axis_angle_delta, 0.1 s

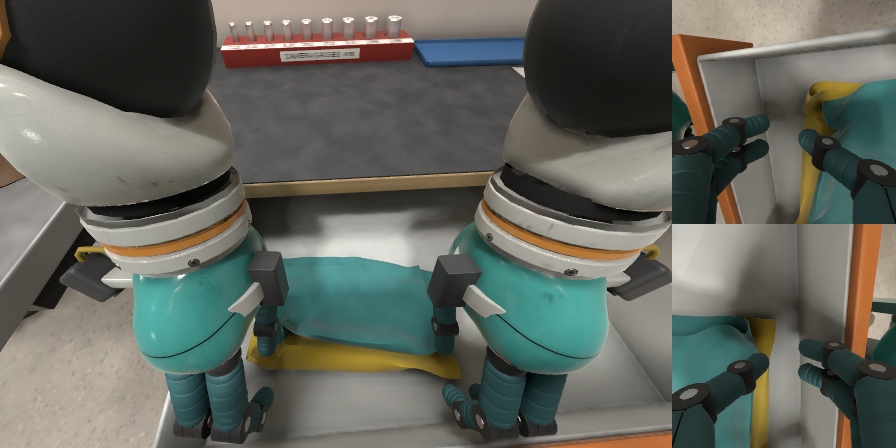R 178 -113 793, -35 -1 -94, -94 1 35, 24, tips 0 -21 146, 12 20 147, -12 20 146. L 190 64 795, -36 0 -93, 92 -15 -35, 24, tips 0 21 146, 12 -20 146, -12 -20 146. Base. Head -4 56. Camera 179 -5 1030, 56 -4 -83, -7 -100 0

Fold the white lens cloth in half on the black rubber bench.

right position: 0.1 0.0 0.6; rotation: -0.18 -0.98 -0.12 0.3; gripper: 2.4; thumb: 0.0 0.0 0.0; index: 0.0 0.0 0.0; middle: 0.0 0.0 0.0
left position: 0.1 0.0 0.7; rotation: 0.28 -0.59 0.75 0.5; gripper: 2.4; thumb: 0.0 0.1 0.0; index: 0.0 0.0 0.0; middle: 0.0 -0.1 0.0
